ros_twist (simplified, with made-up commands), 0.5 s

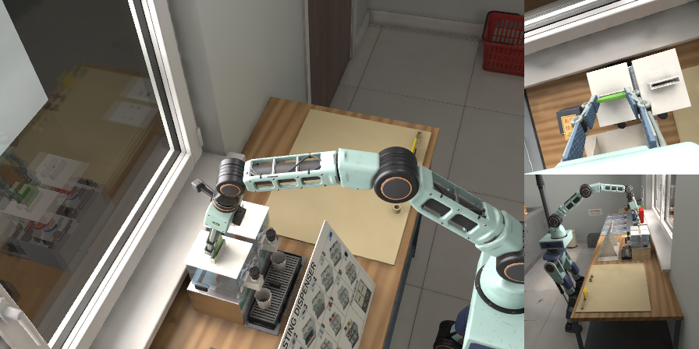R 741 123 307, 29 0 -96, 0 -100 0, 59. Base. Camera 204 891 1583, 29 -59 -75, -93 -36 -8

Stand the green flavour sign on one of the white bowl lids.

twist: {linear: {x: 0.000, y: 0.000, z: -0.002}, angular: {x: 0.00, y: 0.01, z: 0.00}}
gripper: {position: 0.073}
cmd_vel: {linear: {x: 0.000, y: 0.000}, angular: {z: 0.000}}
